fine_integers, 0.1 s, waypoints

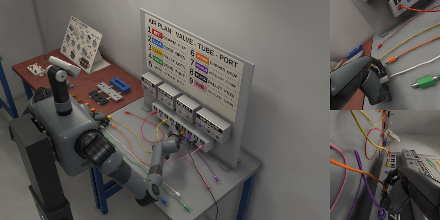R 648 -35 86, 85 7 -53, 4 98 19, 0, tips 18 33 108, 25 54 106, 6 44 68, -13 41 60. L 365 364 -1, 1 -1 -100, -96 -30 -1, 12, tips 17 -26 107, 26 -65 109, 6 -44 75, -13 -40 67. Base. Camera -334 -1164 1485, 47 61 -63, 79 -61 0
64786,-3453,8622,1620,21273,1832,0,1751,3300,10762,2469,5439,10586,560,4388,6780,-1328,4054,5951,36461,36390,-137,25280,-18639,259,1212,1739,-2625,10725,2565,-6544,10880,560,-4429,7478,-1311,-4030,6668,0,0,0

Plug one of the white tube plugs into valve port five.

65308,-3602,8613,1633,21264,1791,59,1744,3207,10762,2469,5541,10590,560,4392,6927,-1327,4035,6152,36591,36430,-441,25259,-18616,174,708,1742,-2962,10795,2565,-6044,10880,560,-4429,7487,-1319,-4028,6677,-16,0,-3
